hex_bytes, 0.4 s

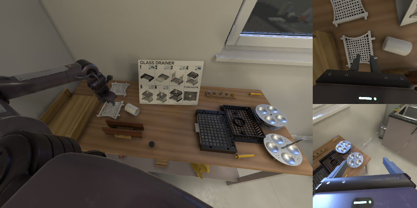R 605 308 21, 61 64 47, 62 -1 -79, 110. L -286 563 476, -3 97 23, 92 11 -37, 28. Base. Head 27 50. Camera 666, 0 77 64, 100 0 0

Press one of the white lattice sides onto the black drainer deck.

8007FC7FD80080080000072F42C94C77B863570BE0800800800800800
